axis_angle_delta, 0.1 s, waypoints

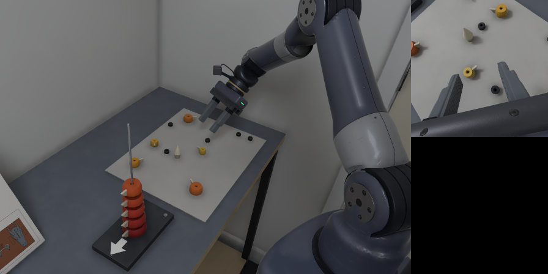R 584 -22 81, 3 66 -75, 100 -7 -2, 52. Base. Camera -69 516 661, 62 -51 -60, -58 -81 8

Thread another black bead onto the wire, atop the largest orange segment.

position: 1.3 -2.8 -1.6; rotation: -0.11 -0.05 -0.99 3.6
base: 0.0 0.1 0.0
